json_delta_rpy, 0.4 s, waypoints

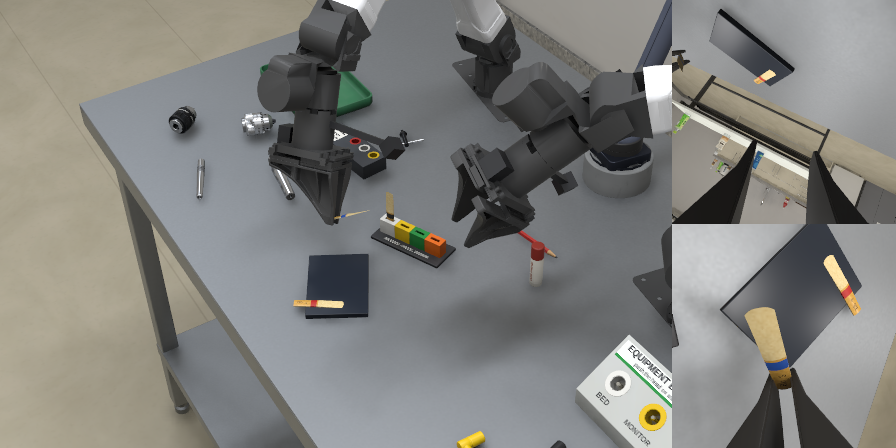R 444 -6 70, 30 35 -89, 68 57 46, 10. L 321 167 139, 74 -22 -63, 0 95 -32, 37. Camera 771 1144 1051, -21 -74 -64, -94 33 -7

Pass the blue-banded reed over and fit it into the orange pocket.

{"right": {"position": {"x": -18.4, "y": -4.2, "z": 11.9}, "rotation": {"roll": 12.3, "pitch": 4.1, "yaw": -7.5}, "grip": 0.09}, "left": {"position": {"x": 26.7, "y": -82.2, "z": 11.4}, "rotation": {"roll": -6.6, "pitch": 4.9, "yaw": -5.5}, "grip": 0.29}}
